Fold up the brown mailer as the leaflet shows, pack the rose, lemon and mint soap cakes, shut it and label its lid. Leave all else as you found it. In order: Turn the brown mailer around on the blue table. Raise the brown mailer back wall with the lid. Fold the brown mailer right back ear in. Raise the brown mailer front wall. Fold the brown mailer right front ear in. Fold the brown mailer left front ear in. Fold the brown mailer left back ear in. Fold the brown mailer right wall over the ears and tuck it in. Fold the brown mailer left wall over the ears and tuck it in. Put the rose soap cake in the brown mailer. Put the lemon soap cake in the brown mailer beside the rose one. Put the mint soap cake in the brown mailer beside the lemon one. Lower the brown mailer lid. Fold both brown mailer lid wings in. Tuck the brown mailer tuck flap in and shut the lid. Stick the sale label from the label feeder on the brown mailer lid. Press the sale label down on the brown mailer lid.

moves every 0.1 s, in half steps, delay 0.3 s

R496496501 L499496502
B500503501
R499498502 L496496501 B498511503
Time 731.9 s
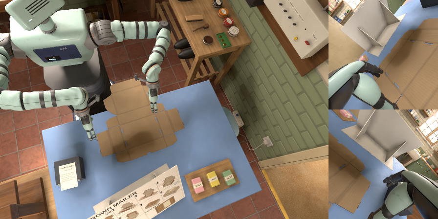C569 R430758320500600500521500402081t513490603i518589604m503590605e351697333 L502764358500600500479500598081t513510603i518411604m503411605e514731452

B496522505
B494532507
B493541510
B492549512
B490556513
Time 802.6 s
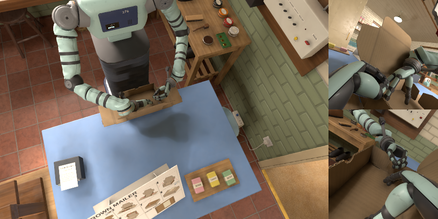C569 R488790367495594533597497525081t514494603i518589604m505591604e405749377 L505779376407522470475522594000t516456599i518450605m505450604e549768482

R495516512476498503500 Lt496512503i500499500
R496518514465498500500m497495503 Lm499501500
R495518512463498500500m497494503 Lt496512502
R494492510474498503500 Lt495512503
R495450505488500508500t500503501i500497501m497490503
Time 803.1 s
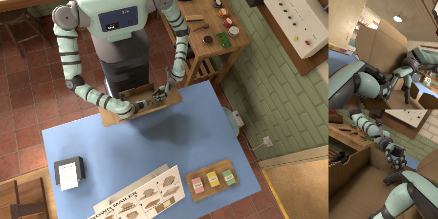C569 R488790367497597524597497525081t513490603i518589604m505591605e401750378 L505779376407523470475522594000t517460601i518449605m504448605e549768482

R489416499497500505500t500500501i500499500m499496501e488466472 Lt495512503i500499500m499499500
R472410496500500500500t500502501i500498501m501500499
R446432492498500494500t500499500i499500500m501504498
R418462488497500488500m501504498
R403480486496500487500t500501500i500499500m501502499
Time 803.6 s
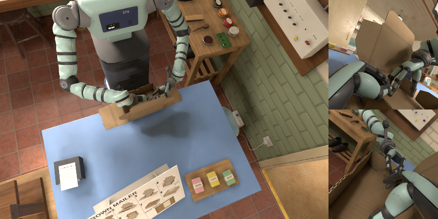C569 R486778367497599512597500525081t513491604i518588604m502584607e395745374 L505779376407523470475522594002t518463602i518448605m504449605e549768482

R400488485496502487500t500501500 Lt495509502
R400492483498502486500t500504501i500499500m500498500e407502545
R400494483498500486500t500502501i500503499m500499500e412500550
R400496485496502487500i500502499m500498500e418498554
R401504486496504487500t500501500i500504499m500499500e423498559
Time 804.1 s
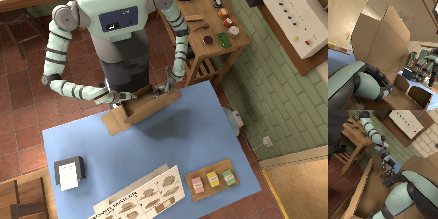C569 R463770363509599508597489524081t513492604i518584606m504588605e370744381 L505779376407522470475522594006t517466603i518448605m504448605e548768483

R401518488500504485500m499500500e433502565
R406532489503504487500t500509501i500498500m500497500e447508569
R410542492503506487500t500502500i500500499
R411548494503508487500t500501500i500499500m500499500
R411550494503510487500t500511501i500495501m500496500
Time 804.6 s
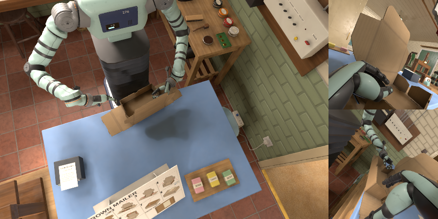C569 R436772359524597506595476521078t513495605i517585606m503586605e350745398 L505779376407522470475522594006t516467603i518448605m504448605e548768483

R413550493501508487500t500500499i500498500m500497500
R437538497502506491500t500507501i500495501m500497500
R471516500t500516499i500489500m500494500
Rt500495499i500501499m500501500
R501498502m500502500
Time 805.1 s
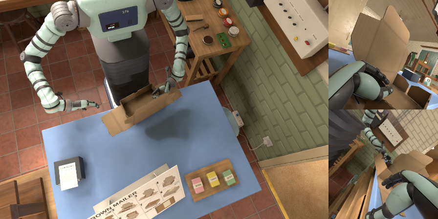C569 R413785356537593505592463513065t513502605i517580606m503581605e344748413 L504779376407522470475522594007t516467603i518448605m504448605e548768483

hold
hold
R529494469494498510500
R557492438490496517500
R567490427491496521500 L500506500
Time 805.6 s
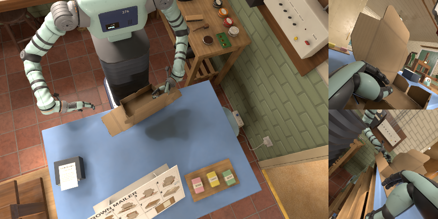C569 R412786356537593506592462513069t513499604i517580605m503581605e344748413 L504779376407522470475522594007t516467603i518448605m504448605e548768483

R569488427489496522500
R567488427489496522500
R567488427489496522500
R567488429489496522500
R567490429489496522500
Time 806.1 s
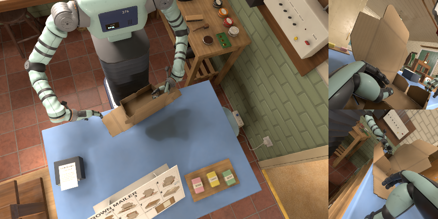C569 R426785339521598500596479519070t513498604i517580605m503581605e359746391 L504779376407522470474522594009t515469604i518448605m504448605e548768483

R564494432489496520500
R559498438488496518500
R539512460491496513500
R518524482496498507500
R507528494497500503500
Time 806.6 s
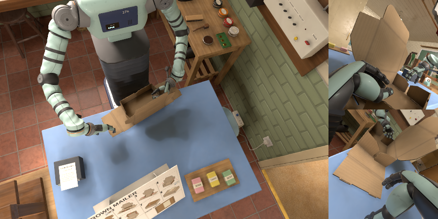C569 R443784319502600492597500524070t513498604i517580605m503581605e383739373 L504779376407522469474522594009t515469604i518448605m504448605e548768483

R499526502498502501500
R488516516498506501500
R479502529498510501500
R470502540500514500500i501500500
R465502545500516500500
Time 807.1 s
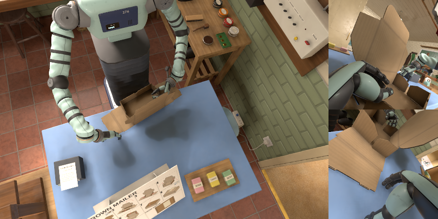C569 R447790315497599489597505524070t513498604i517580605m503581605e386741373 L504779376407522470474522594009t515469604i518448605m504448605e548768483

R462502548501516502500e440520538
R463502546502516501500i502499501
R468502540502514501500i502498501m500499500
R474502534502512501500
R482502526502508501500i502496501
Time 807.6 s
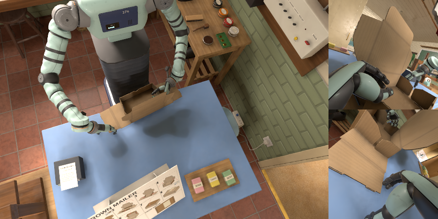C569 R438790326496599489599505510072t513498604i517582605m503581605e369745382 L504779376407522469474522594010t515470604i518448605m504448605e548768483

R488498516500504500500
R491478507
R489460505503498495500i501496500
R468470528508494483500i499499500
R447488556511490472500i499501499
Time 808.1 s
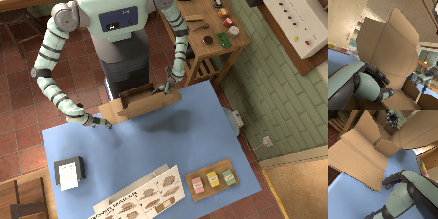C569 R433790333496599489600505502071t513498604i519581606m503581605e362745387 L504779376407522469474522594010t515470604i518448605m504448605e548768483

R435498570511490466500i499502500
R433504573511488464500e447518586
R433508571512488463500
R438508567511490466500
R462502542507494479500
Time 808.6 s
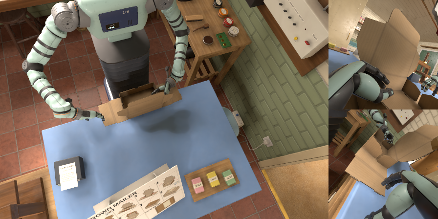C569 R421785345518598497598482508070t513498604i518580605m503581605e348746403 L504779376408523469474523594010t514470604i518448605m504448605e548768483

hold
R501500502502498499500
hold
R502502501501500498500t500501500i500499500m500499500
R504530501503500487500
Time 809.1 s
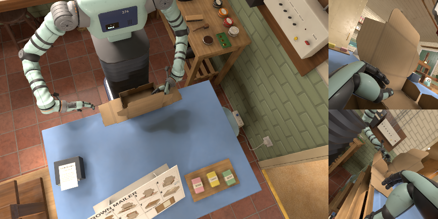C569 R411786356537593504592462512070t513498604i518581606m503581605e343747413 L504779376408522469474522594010t515470604i518448605m504448605e548768483

R507560502504500476500t500502500m500498500 L501502502
R509572504504500472500t500505501i500499500
R512570505503500474500t500501500 L500500500
R524548510503500481500
R535522513501500489500
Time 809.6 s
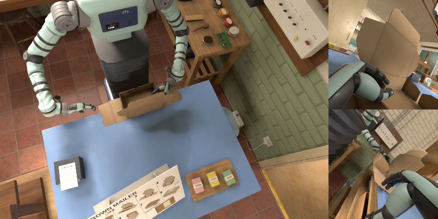C569 R413795356549587507586450512068t513499604i518580606m503579605e350756414 L504779376408523469474522594010t514471604i518448605m504448605e548768483

R535496513501500496500
R529474513499500498500
R519460509m500501500
R511450503
R506446492500492500500m501501500
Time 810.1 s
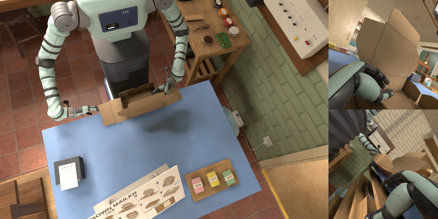C569 R420803359561579509578439511066t513500604i518579606m503578605e356761416 L504779376408522469474522594012t514472604i518448605m504448605e548768483

R507448479500486500500
R518448474501488498500m500502500
R529448471501492496500
R536456459 L499502502
R542466444500496500500
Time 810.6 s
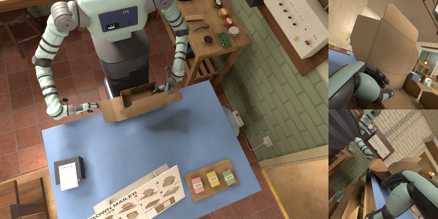C569 R423790357560579512577438516066t513500604i518579606m504578605e354757410 L504779376408522469474522594012t514472604i518448605m504447605e548768483

R553466444501496498500
R562460455501496496500
R576454489500496494500
R585452522500496494500
R589464535501496496500m500501499
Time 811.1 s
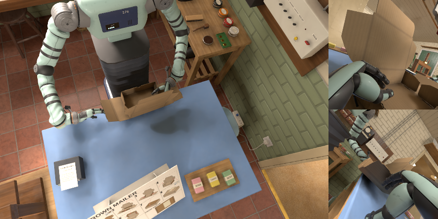C569 R435779344562577516574436519067t513500604i518579606m503579605e365754394 L504779376408522469474522594012t514472604i518448605m504447605e548768483

R585480534499496498500
R573496529500496500500
R561508524500496500500
R545514519497496505500
R530514512495496512500t500504500i500499499m500497500
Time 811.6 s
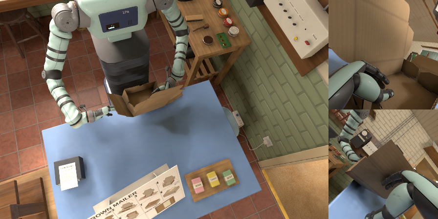C569 R458771349564574520571433522066t513500604i518579606m503578605e374757391 L505779376407522469474522594012t514473604i518448605m503448605e548768483

R524514510493496521500t500506500i500497499m500494500
R524514510489496526500t500508500i500494500m500492501
R519516507478500527500i500490500m500490500
R512518505470504527500t499507500m500493500
R506518507468506526500t499511500i500489500m500491500
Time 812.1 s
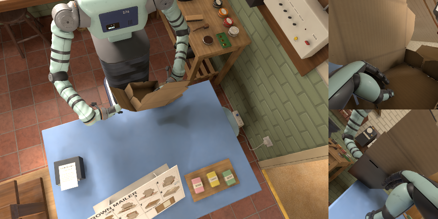C569 R468776353554582519577443527059t513504604i518576605m503574605e379756388 L505779376408522469474521594013t514473604i518448605m503448605e549768483

R502520508468506526500t500512500i500488500 Lt500501500
R498518507467506524500t500510500i500488500m500490500
R497516505469506521500t500510500i500490500m500493500
R495516504470506519500t500509500i500495500m500495500 Lm500499500
R494514502471508516500t500503500i500495500m500495500
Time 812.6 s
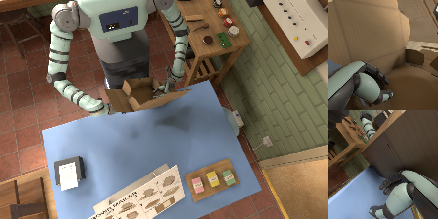C569 R470782353532595493589473535031t513518604i518560605m503562605e377755387 L504779376407521469474522594013t513473604i518448605m503448605e548769483

R494512502475508513500t500503500i500496500m500495500
R492510502481506507500t500504500i500496500m500495500
R492508502487502504500i500497500m500495500
R492506500490500501500t500504499i500497499m500498499
Rt502516494i499488496m500494498 Lm500501500
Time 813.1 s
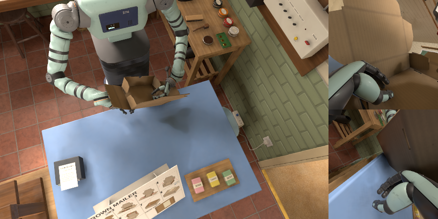C569 R468787352516593466594496533013t513526605i518550605m503552605e375756390 L504779376407521469474522594014t513474604i518448605m503447605e548769483

R498500501499500498500t500504500i500495500m500495500
Rm500497501
R499498502t500499502i500498501m500497501
Rt500503501m500497500
Rt501508497i499493497m500497498
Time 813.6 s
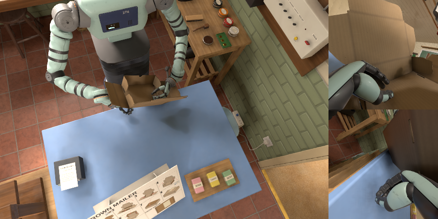C569 R467788352516591461594498533000t513534603i518544605m503545605e375757391 L504779376407521469474522594014t513474604i518448605m503447605e548769483

Rt503524489i498483492m501492496
Rt504528485i498481490m501490495
Rt503518492i499487494m501494498
Rt502508496i499493497m500498499
Rt501499500i501498500m499501501 Lm500500501
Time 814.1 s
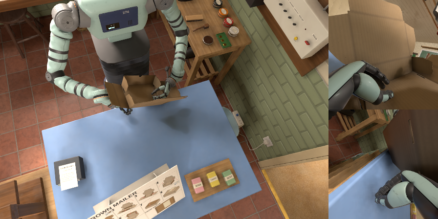C569 R467789352516591461594498533000t512538603i518541605m504541604e374757391 L504779376407521469474522594014t513474604i518448605m503448605e548769483

Rt501500499i502498499
Rt500500499i501498499 L497498503
hold
hold
Lm500500499
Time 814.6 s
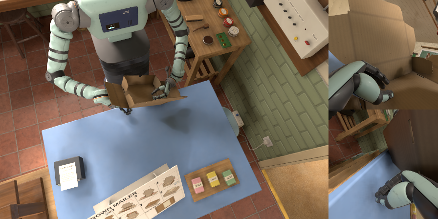C569 R467789352516591461594498533000t512536603i519543605m503541605e374757391 L504779376407521469474522594014t513474604i518448605m503447606e548769483

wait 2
Ri499498500 L501482504t500501500i500499500m501498500
R496498501502500499500m500499500 L504468507t500503500i500497500m501496500
R477498492510496491500t500502500 L505464509t500506500i500494500m500494500
R455500480519492480500 L503464512t500503500i500497500m499498500e529480506
R447500473525490476500 L500466515t500507500i500493500m499494500e529480506
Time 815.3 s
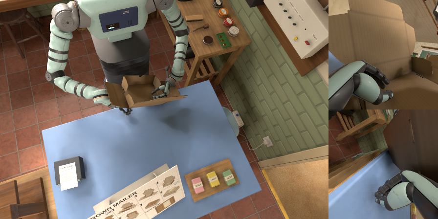C569 R467789352516591461594497533000t512536603i519543606m503541605e374757391 L504777377407521469474522594015t513474604i518447605m504446605e550767484

R444500472525492476500 L500470515t500507500i500493500m500494500e523484508
R444500472523492479500 L500482508e511492503
R447500473521492479500 Le500498500
R449500475519494480500
R450500477518496482500
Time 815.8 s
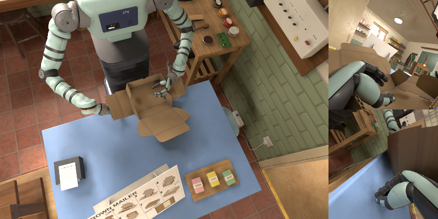C569 R455789346535592481589474537000t512536604i518542606m503540605e366753392 L505769379407522469473522594032t513483604i518438605m503438605e557762486

R448500477515496485500
R448500477514496490500
R448500477511498495500
R448498479508500498500
R449498481
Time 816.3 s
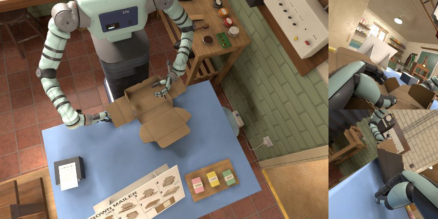C569 R441790340551586498581453535000t512536604i518542606m503540605e365752391 L505769379407521469474522594036t512485604i518436605m504437605e557762486

R452498484502500501500
R471496492
hold
hold
hold
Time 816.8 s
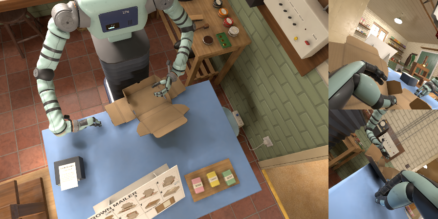C569 R427790334552585504580449533000t512536604i518542606m503540605e364749389 L505769379407521469474522594036t512485604i518436605m504437605e557762486

hold
hold
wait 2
R511458509t500501499i500499499m500501499 L525486507491508482500t500503500i500497500m500497500
R523420516501498502500t500499500i500501500m500502500 L549476511482518466500i500498500
R536416523499498504500t500492500i500508500m500509500 L556472513478522460500t500505500i500495500m500495500
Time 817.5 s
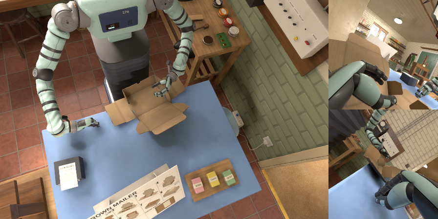C569 R427790334552585503580450533000t512536604i518542606m503540605e364748389 L505769379407521469474522594036t512485604i518436605m504437605e557762486

R550430530498498507500t500497501i501508502m500505501 L554474514478522458500t500502500i500498500m500498500
R567450537495496512500t501493500i500512501m500508500 L550480515480522460500t500506500i500494500m500494500
R581464544493494519500t501497500i500504499m500503500 L545484519480522460500t500502500i500498500m500498500
R590472547493492521500t501493500i499506499m500508500 L538490523480520458500t500507500i500493500m500493500
R593478551491492521500t500498500i499501499m500503500 L531496529480520458500t500502500i500498500m500498500
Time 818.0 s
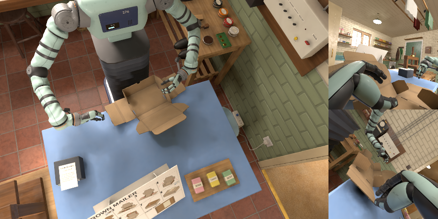C569 R439772341546589502583456535006t512530604i519550607m503548605e359743388 L520764383416550480504544590046t512490604i518431605m504431605e566755485

R593480551491494521500t500494500i499506499m500507500 L526500534480522460500t500507500i500494500m500494500
R591482551493494521500t500498500i500502499m500503500 L520504536480522460500t501502500i500498500m500498500
R587486550493494519500t500492500i500507500m500507500 L517508537480522460500t501507500i500493500m500493500
R584490549492494517500t500497500i500503500m500503500 L515512539480522460500t500503500i500498500m500498500
R583492549494494516500t500492500i500507500m500507500 L513514540480522460500t500507500i500494500m500493500
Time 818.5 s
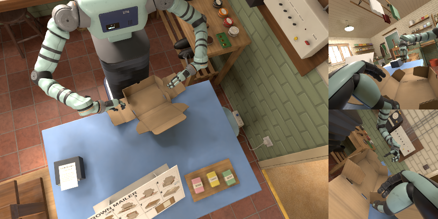C569 R463767354526597498587478543020t512523604i518556605m503556605e370739377 L529765391437576482540551576060t512497605i518424605m504424605e571748487

R581496550494496516500t500497500i500503500m500502500 L516512541480520460500t500503500i500498500m500497500
R578500549494496514500t500493500i500507500m500507500 L514512542480520460500t500507500i500493500m500493500
R577508543494496514500t500497500i500502500m500502500 L513514540480522458500t500503500i499497500m500497500
R564536528495498512500t500493500i500507500m500507500 L513514540480522458500t500507499i499493499m500493500
R546568508498502507500t500489500i500511500m500511500 L513512538483520461500
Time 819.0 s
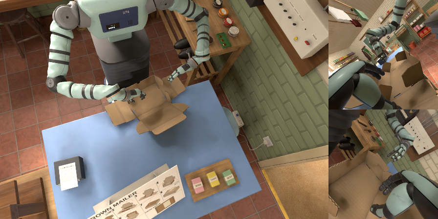C569 R486766367510599493587495548034t512516604i518563605m503563605e392735368 L535770402466591475572542555075t513504605i518417606m503417606e573743495

R526582489498504501500t500484500i500516500m500516500 L505506524490512478500i500496499
R512582478498506499500t501482500i500517500m500517500 Lm500498499
R505564474499506498500t501485499m500514500
R503540474499506498500i500507499 L498498501
R502518477498506499500i500503499
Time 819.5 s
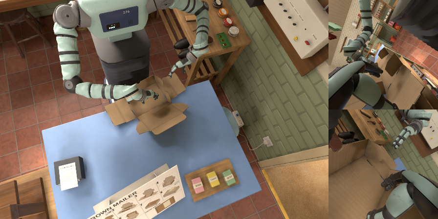C569 R498784368503599490588502547071t512498605i518582605m503581606e406742372 L538773409487593466588527539081t513511603i518410604m503410605e572741502

R502502479498506499500
R502498477500504500500
R501498475500504500500m500501500
R502498477
R501498481500504500500
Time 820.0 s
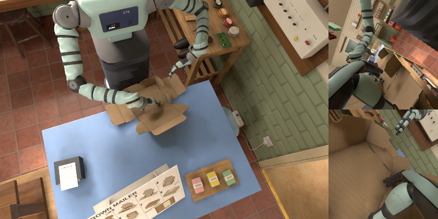C569 R500790361503599490590502543081t513490603i518589604m503589605e409743373 L538773409486593466588527540081t513511603i518410604m503410605e572741502

R500496485 L498496501499500498500
R499496496498504501500m500499500 L499502502499500496500
R491492526498514499500 L498526509499498488500
R482488553499526498500 L496546514496494478500
R478496556501522498500 L495532512497496482500
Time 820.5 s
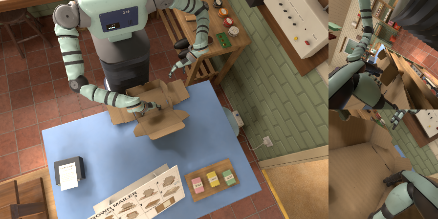C569 R501790356502599490592502540081t513489603i518589604m504590605e411742373 L538773409488593466588526539081t513511603i518410604m503410605e572741502

R481508545501512498500 L495508505
R488516532
R491518521
R493514512 L500498500
hold
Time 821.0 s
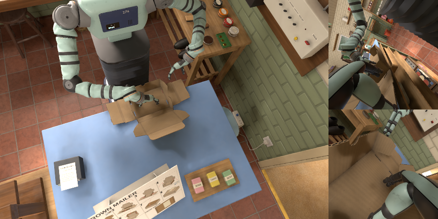C569 R497790368503599489597500525081t513489603i518589604m502590605e402747375 L538780410498593465589517541081t513511603i518410604m503410605e570743505

hold
hold
Rm504498502 L493504491503494497500
Rm505497502 L487510483509488493500
L484510482510486491500
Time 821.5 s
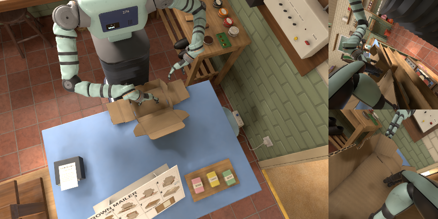C569 R496791369504599490597499525081t512489603i517589604m501591604e401748376 L538781410498594465589517541081t513511603i518410604m503410605e570743505

R497512503t502501500 L483508478510486491500
Rm506496502 L470498454513488488500
Rt503501500 L458486431516492483500
Rm506495502 L452486441517494485500
L450492464516496489500
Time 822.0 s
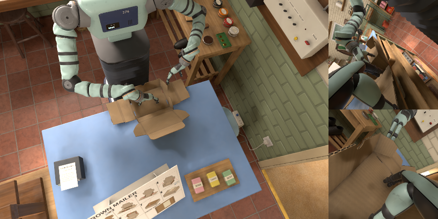C569 R496791370504599490597498525081t512489603i518589604m502591605e400748376 L534783403510596475585505553081t513511603i518410604m503410605e571747493

R497512503500498506500m504494502 L453496486517498493500
R497512503 L456500500516498498500
Ri500499500m504493502 L463504510515498502500e489510468
Rm503493502 L469506515515500502500
Rt501502500m503492502 L473506516514500504500
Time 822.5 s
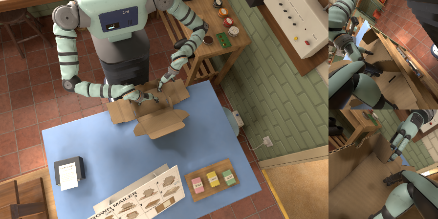C569 R497791369504599490597498525081t513489603i518589604m504592605e401748376 L522783394521597491582488555081t513511603i517411604m503410605e571748470

L480506516512500505500i501499500
Rt501503500i500502499m503491502 L485506515509500504500
Rt502504501m503491503 L491504511507500502500
Rt501505502i500503499 L497500503502500501500
Rt501506502m503491503 L507496494496502499500
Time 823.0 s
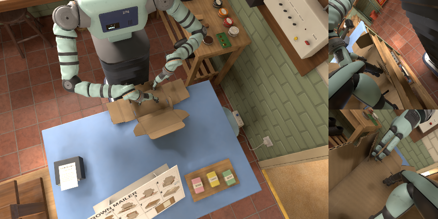C569 R497791370504599490597498525081t513490602i518587605m504592605e401748376 L515785399518598503582484554081t513511603i517411604m503410605e569750466

Rt501507502i501503499m503490502 L526488482484502502500
Rt501505501i500502499 L545480475474502505500
Ri500501500 L560484485472504510500e507498562
Rt501504500 L567486502476502517500t500501500e507496577
Rt500503500i500501500m502489502 L564478519491488527500e514480573
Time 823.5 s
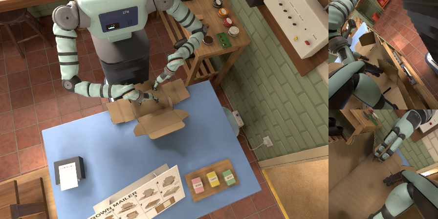C569 R497790370504599490597499525081t514491603i518589604m504592605e401748376 L520783395515599493583491554081t513511603i518411604m503410605e571749471

L558468527511474538500t500502499i500497498m500497499e518468557
Rm503488501 L544466517519470545500
Rt501503501m503488502 L529468500521470544500m500498499
L518470489521470544500t500503498i500494497m500497498
L512470484521470546500t500499500i500498499m500501500
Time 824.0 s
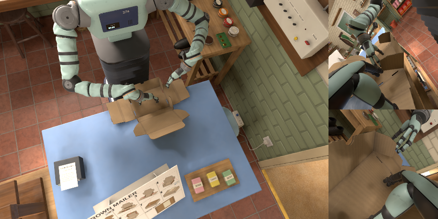C569 R497790370504599490597499525081t513492603i518589604m503591605e401748376 L536776399487599490573516566081t513513602i518411604m503408604e574744487

L510472483521470546500t500504498i500493496m500496498
L505476480519468545500t500499501i500498499m500501501
L502480479519468545500t500504498i500492496m500496498
Rm503488502 L500484477519470545500t501500500i500499499m500502501
Rt500503500 L497490476519470545500t500504498i500493496m500496498
